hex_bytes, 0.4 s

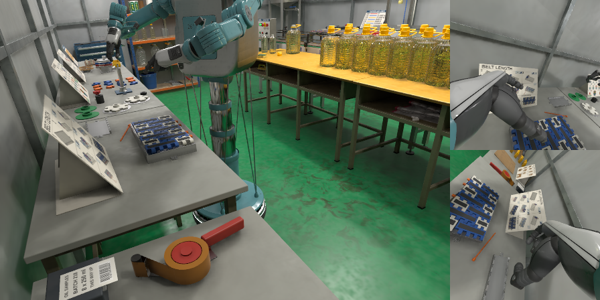R -520 192 1422, -21 98 4, -5 3 -100, 33, tips 16 14 110, 16 81 113, 6 43 74. L -214 176 1013, -37 55 75, 91 3 42, 72, tips 15 12 123, 15 -106 124, 6 -44 74. Base. Camera 1365, -3 43 90, 100 8 0

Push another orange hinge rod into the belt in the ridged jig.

899880A5C8A9884B77E6081189F7F98137527F780080080080080080080080080040F800800800800800800800800800800800800
